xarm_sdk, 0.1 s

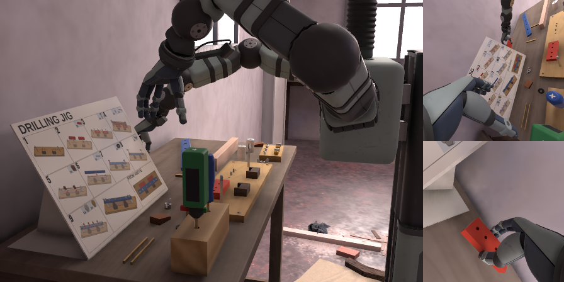R 685 -97 70, -1 0 -100, 98 18 -1, 34, tips 12 16 104, 20 63 105, 5 63 105, -9 36 47. L 420 327 281, -1 0 -100, -86 51 1, 81, tips 13 10 103, 18 -89 104, 3 -89 105, -11 -90 102. Base. Camera 106 1110 432, 27 -94 -23, -96 -27 0
right.set_servo_cartesian([684.9, -97.1, 69.8, -179.4, -0.1, 100.3])
right.set_gripper_position(362)
right.move_thumb(12.4, 16.3, 104.3)
right.move_index(19.8, 63.2, 105.3)
right.move_middle(5.4, 63.4, 105.2)
right.move_ring(-8.6, 36.2, 46.6)
left.set_servo_cartesian([419.7, 327.0, 280.8, 179.3, -0.4, -120.4])
left.set_gripper_position(850)
left.move_thumb(12.6, 10.3, 103.3)
left.move_index(17.7, -89.0, 104.3)
left.move_middle(3.4, -89.5, 105.3)
left.move_ring(-10.6, -90.1, 102.1)
base.move(0.0, 0.0, 0.0)

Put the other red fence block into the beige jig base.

right.set_servo_cartesian([679.5, -99.9, 74.6, -179.7, -0.2, 100.3])
right.set_gripper_position(206)
right.move_thumb(14.4, 40.9, 97.4)
right.move_index(18.5, 49.3, 102.3)
right.move_middle(5.0, 51.4, 101.2)
right.move_ring(-8.6, 36.3, 46.5)
left.set_servo_cartesian([412.8, 323.3, 285.1, 179.6, -0.1, -120.4])
base.move(-39.6, -19.5, 0.0)
